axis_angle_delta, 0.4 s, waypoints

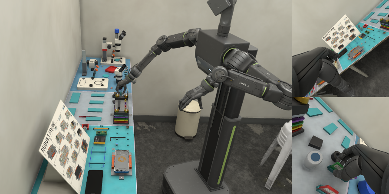R 483 -499 38, 3 -1 -100, 95 -30 3, 18, tips 13 25 104, 20 55 105, 5 55 105, -8 34 56, -17 32 50. L 387 322 387, 0 0 -100, -97 26 0, 81, tips 13 10 103, 18 -89 104, 3 -90 105, -11 -90 102, -24 -88 86. Base. Camera 991 1235 1016, -33 -81 -48, -94 34 7

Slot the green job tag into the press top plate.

right gripper: 0.4; thumb: 0.0 0.7 0.0; index: 0.0 -0.7 0.0; middle: 0.0 -0.8 0.0; ring: 0.0 0.0 -0.1; little: -0.1 0.0 0.0
left position: 0.0 0.1 0.0; rotation: 0.29 -0.92 0.27 0.2
base: 0.0 0.0 0.0
